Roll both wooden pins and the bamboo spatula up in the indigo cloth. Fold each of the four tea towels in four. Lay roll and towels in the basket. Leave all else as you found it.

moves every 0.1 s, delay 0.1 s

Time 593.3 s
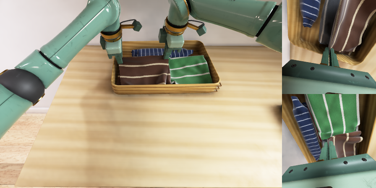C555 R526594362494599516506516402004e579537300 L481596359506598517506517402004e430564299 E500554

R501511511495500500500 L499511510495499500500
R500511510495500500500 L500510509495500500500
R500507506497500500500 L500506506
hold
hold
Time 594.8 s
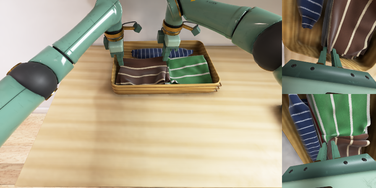C555 R526600367495600507506507400016e567540302 L481602364505600508507508401016e438561300 E500554

R500499501 L500499501
R500494506 L500494506
R500488513 L500488512
R500484513501500500500 L500483512502500500500
R500482509503500499503 L500479509504500500500
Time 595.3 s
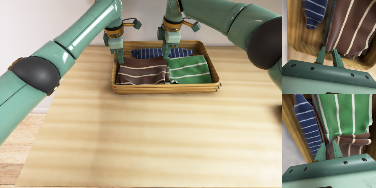C555 R526598371495600507507507400024e562538302 L481600368505600507507507400024e441557302 E500554

R500480503505498499500 L499476500505498500500
R502479498505495499504 L498475490505495499506
R503484498504491499500 L498481481504490498500
R503489500502487498504 L500488473502487498511
R503493501501485498500 L501493468501485498500
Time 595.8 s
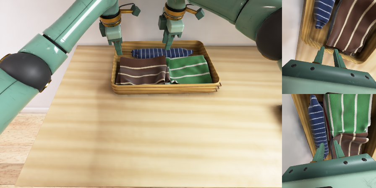C555 R527588373496599514515514402031e565533302 L480588366506599516515515402030e435557302 E500554

R503494501501485498505 L501495466501485498505
R504496500501485498500 L501496470501485498500
R504497500502485498504 L501498477500485497504
R504498498502485497500 L501498487499484497500
R505498494501484496504 L500498495498484498504e499496501
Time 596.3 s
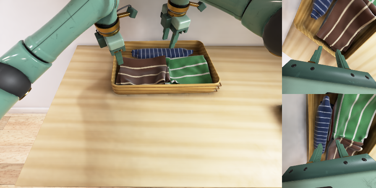C555 R529586373496599515543515411044e567531302 L480585350505598521542517411044e422559299 E500554

R505498488500484496500 L499498499498484498500
R506498483500484497504 L499499500499483498504
R506498479501484497500 L499498501499483498500
R507498477501484496504 L499498501499484498504
R507499475500484496500e525499493 L499499500499484498500
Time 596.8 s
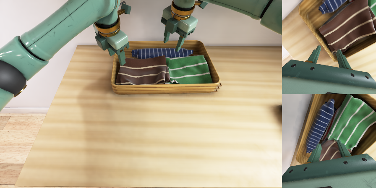C555 R532585367498599516569513429052e577529300 L480585350503598520569512429052e422556300 E500554

R507499474500484496504e523498493 L498499500499484498504
R507499476500484496500 L499499500499484498500
R507499479500484497505 L499498500499484498505
R508500482500485497500 L500499499499484498500
R508499484500486497505 L501500497500485498505
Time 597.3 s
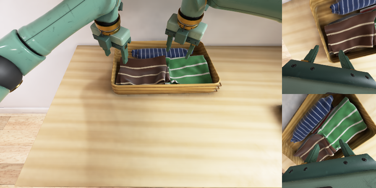C555 R535584354500598518588508454065e589526296 L479584350501598518588508453065e421553301 E500554

R509499485499486497500 L501499495500486497500
R509500485499487498505 L502499492500487497505
R509500486499487498500 L503500490500487498500e497500499
R510500487499486497505 L503501490500487498505
R511501488500486497500 L504501489500486497500
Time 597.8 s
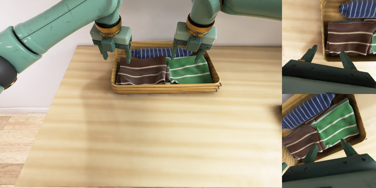C555 R540584346500598517598503479075e597525292 L480585347500598518598504479075e420551301 E500554

R510501489500487498500 L504500488500487497500
R508500492499491499500 L503500491500491498500
hold
hold
hold
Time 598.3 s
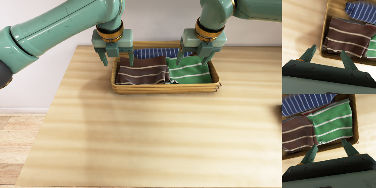C555 R544585341500599517600500498080e602524288 L482585343501598518600500498080e418550301 E500554

R502500509500500500505 L511500508501500500504
R505501518500500500510 L522501516501500500509
R507503522 L525503519501500501500
R506503520499501500504 L523503519502500500514
R505503518 L521504518
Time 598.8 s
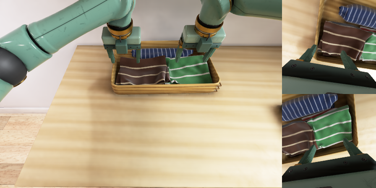C555 R546586348500599516600500498090e600524290 L489586348500598519600500498089e427550302 E500554

R505504518500500500505 L518505517502501500505
R504505517500500500500 L517506516503501500500
R504505516500500500505 L516506516503500500505
R503505515500500500500 L513506516
R503506515 L511507515502500500500
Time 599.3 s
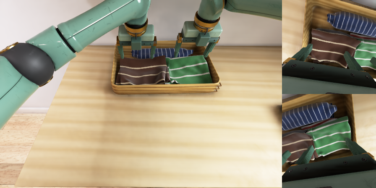C555 R549589358500599515600500498104e594527293 L499589358500598522600500498104e442551303 E500554

R503507515499499500500 L509508515502500500500
R503508513497498499504 L508509515502499499504
R502509510497498499500 L506509512501498499500
R499510505497498500500e484494505 L504509508
R501509504e482480504 L503508505501499500500
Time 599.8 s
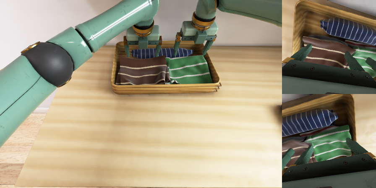C555 R551593365501599511600499500108e587530297 L504594366500597523600500500108e453550302 E500554

R502507504e488486502 L501509503
R502509502e496501502 L500511501
R501512501e500509501 L500511500
R500512500 L500511500
R500511500 L500511500
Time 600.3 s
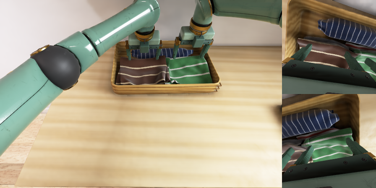C555 R551599367500600509600500501108e582527298 L505599368500597524600500501108e455551301 E500554

R500511499 L500511499
R500512500 L500511499
R500511500 L500509500
R500506499 L500505500
hold
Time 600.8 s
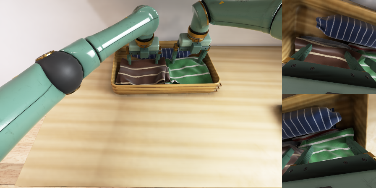C555 R551606367500600509600500501108e581531299 L505606368500597524600500501108e456554300 E500554

hold
hold
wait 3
R500501500 L500501499
R499503500 L500503499
R499504499 L500504500500499499500
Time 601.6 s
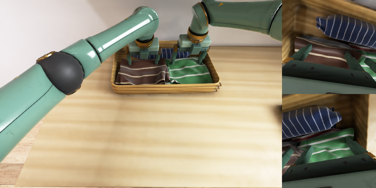C555 R551607367500600509600499501108e581532299 L505606368500597524600500501108e456554300 E500554

R500504499 L500503500
R500502500499500500500
L500501500
hold
R500500499
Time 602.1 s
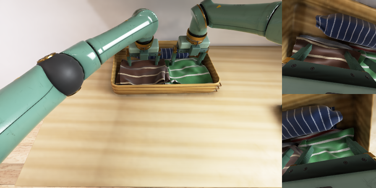C555 R551608367500600508600499501108e580533300 L505608368501597524600499502108e456555300 E500554

hold
hold
hold
R500485500 L499486499
R500471499 L499472499
R500468497501500500500 L500469499
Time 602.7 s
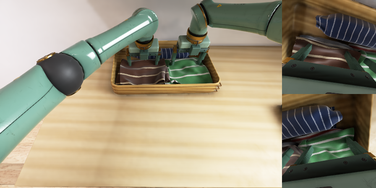C555 R551606367501600508600499501108e580531299 L505606368501597524600499502108e456554300 E500554

R500473496e502476496 L500474498500501501500
R501480494502500501500e507477494 L497480495
R500484491504501501500 L494484491500501500500
R501486485505502500500 L491486485501501500500
R501488480505502500500 L488488481501501501500
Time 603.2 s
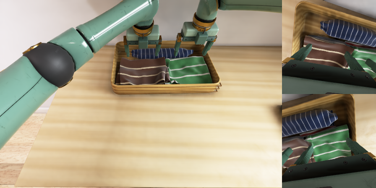C555 R551593365500599513600500501108e585520296 L503593366501597524600499500108e451550302 E500554

R501490477505501500500 L486489478500502501500
R501491476505501500500 L486490477500502500500
R500491476503501500500 L485491477
R500491477501500500500 L486491478500500500500
R501492477501500500500 L486492477
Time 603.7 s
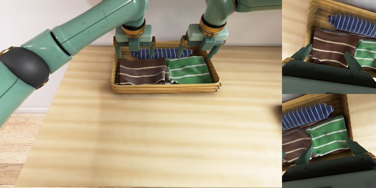C555 R551587353501598522600500498108e597512288 L496587355501596526600500497108e435553303 E500554

R501492477 L486492476
R500492476501500500500 L485492476
R500492475 L484492476
R500493475501500500500 L484492475500500501500
R500493474 L484492474
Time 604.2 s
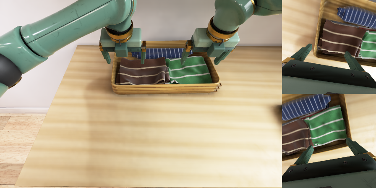C555 R552583340501597524600500498108e604507281 L487583342501596527600500497108e421550301 E500554

R500493473501500500500 L483493473e476494493
R500494473 L482494473
R500495472 L482494471
R500495471501500500500 L481494470500500500500
R500495471 L480495470
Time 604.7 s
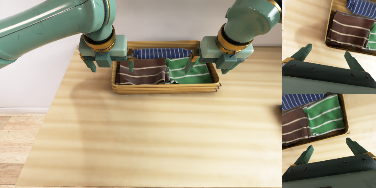C555 R551580325500596526600500498108e610504274 L477579328500596527600500497108e408546298 E500554

R500496472 L482496471
R500497483500500500500 L489498482
hold
hold
hold
